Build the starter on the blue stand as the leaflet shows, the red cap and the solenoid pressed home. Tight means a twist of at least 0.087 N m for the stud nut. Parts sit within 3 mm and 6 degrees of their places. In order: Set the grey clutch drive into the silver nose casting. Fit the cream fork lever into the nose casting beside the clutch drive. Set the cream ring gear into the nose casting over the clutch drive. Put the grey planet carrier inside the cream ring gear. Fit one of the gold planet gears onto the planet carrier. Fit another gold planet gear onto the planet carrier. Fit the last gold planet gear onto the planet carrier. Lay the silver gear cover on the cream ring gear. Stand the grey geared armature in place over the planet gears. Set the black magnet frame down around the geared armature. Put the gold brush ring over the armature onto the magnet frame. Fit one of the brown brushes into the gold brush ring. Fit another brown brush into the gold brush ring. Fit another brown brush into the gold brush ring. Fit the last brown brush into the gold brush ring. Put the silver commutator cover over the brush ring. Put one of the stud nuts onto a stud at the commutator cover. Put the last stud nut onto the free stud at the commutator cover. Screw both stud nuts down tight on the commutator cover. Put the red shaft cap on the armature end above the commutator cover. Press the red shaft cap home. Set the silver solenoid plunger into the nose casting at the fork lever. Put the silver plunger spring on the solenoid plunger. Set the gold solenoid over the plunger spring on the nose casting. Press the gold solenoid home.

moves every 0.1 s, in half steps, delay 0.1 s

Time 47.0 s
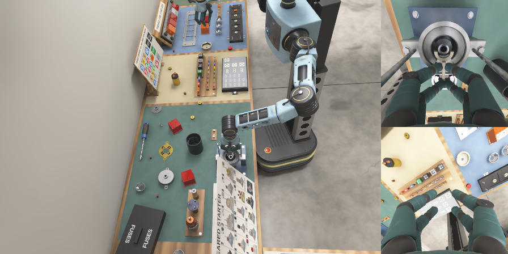C552 R483760629500600500559500581026t519479631i519521631m481521631r481479631e534728681 L500810446498599514400497509001t518507631i519490630m481495630r481507631e573727437

L502508498r500493497
L502512498503496497500i500509497m500508497r500491497
L500512500i500508497m500506497r500493497
hold
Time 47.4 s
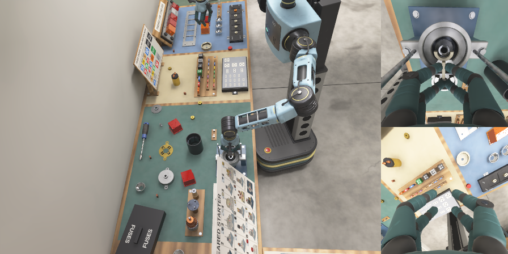C552 R483760629500600500559500581026t519479631i519521631m481521631r481479631e534728681 L500811446499599515400498508002t518507631i519490630m481495630r481507630e572728437

hold
hold
hold
Lt500497499i500505498m500504498r500495498
Lt500499500i500501500m500501500r500499500
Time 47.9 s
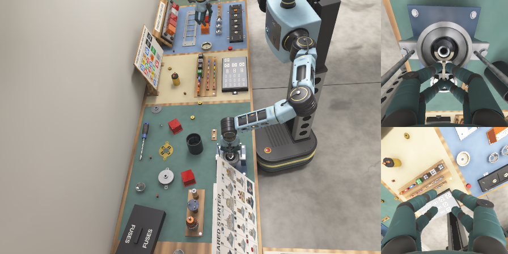C552 R483760629500600500559500581026t519479631i519521631m481521631r481479631e534728681 L500811446499599516400498507002t518508631i519490630m481494630r481506630e572728437

Lt500501500i500498500m500499500r500502500
Lt500503500i500496500m500497500r500504500
Lt500504499i500495500m500495499r500505499
Lt500504500m500496500
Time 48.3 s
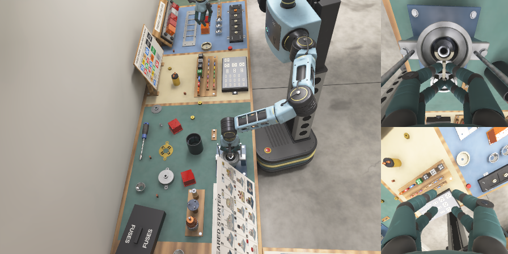C552 R483760629500600500559500581026t519479631i519521631m481521631r481479631e534728681 L500812446499599516400498507003t518509631i519490630m481493630r481508631e572728437

Lt500504500i500494501r500502500
Lt500504501i500493502
L502496502t500505501i500492502
L502482502i500491502
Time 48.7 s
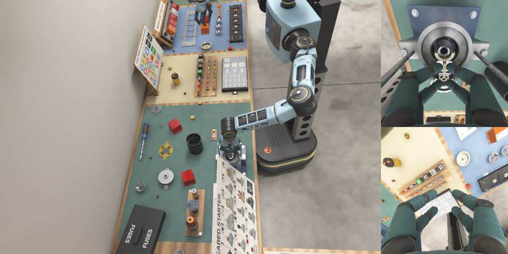C552 R483760629500600500559500581026t519479631i519521631m481521631r481479631e534728681 L500812446499599516400498507005t518511630i519489629m481489630r481512630e572728437

L502464502
L502436502t500504501i500491502
L502410502t500501501
L502390502i500502500m500498500r500502500
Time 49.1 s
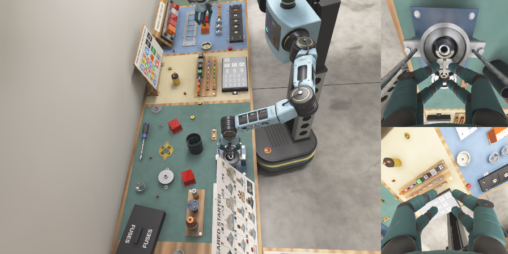C552 R483760629500600500559500581026t519479631i519521631m481521631r481479631e534728681 L500806445499599516400498507018t518515631i519481631m481489630r481512630e575726436

L500380502t500499500i500505500m500497501
L500382502r500502501
L500392500r500502501
L502412502
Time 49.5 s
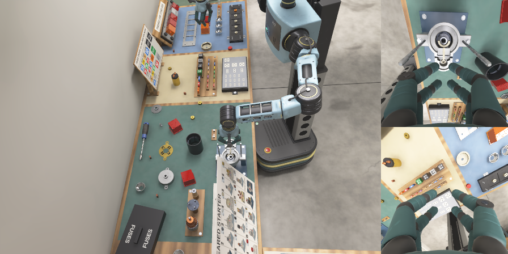C552 R483760629500600500559500581026t519479631i519521631m481521631r481479631e534728681 L500788446499599516400497507014t518515631i519484631m481487631r481514631e578724436

L502434502m500499500
L502460502
hold
hold
